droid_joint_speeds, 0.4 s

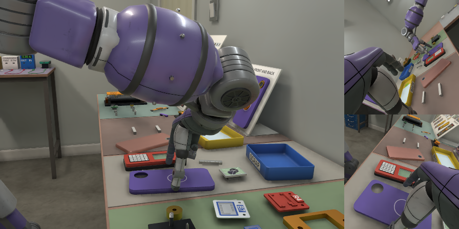R joints 62 56 -57 65 112 -81 -80, 415 -327 27, -27 6 -96, 17 99 1, 62, tips 15 -5 124, 15 99 125, 6 43 74, -10 40 66. L joints 24 57 -25 120 103 -36 -68, 395 107 137, 33 -45 -83, -16 84 -52, 83, tips 15 2 124, 24 -95 125, 6 -95 125, -10 -40 66. Torso joints 483. Base. Camera 262 -834 268, 28 93 -25, 96 -28 1

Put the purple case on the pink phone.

[-0.03, -0.06, 0.00, -0.09, -0.02, 0.02, -0.07, 0.36, 0.000, 0.000, 0.000, 0.000, 0.000, 0.000, 0.000, 0.000, 0.000, 0.000, 0.000, 0.000, 0.00, 0.00, 0.00, 0.00, 0.00, 0.00, 0.00, 0.14, 0.000, 0.000, 0.000, 0.000, 0.000, 0.000, 0.000, 0.000, 0.000, 0.000, 0.000, 0.000, 0.000, 0.000, 0.000, 0.000]
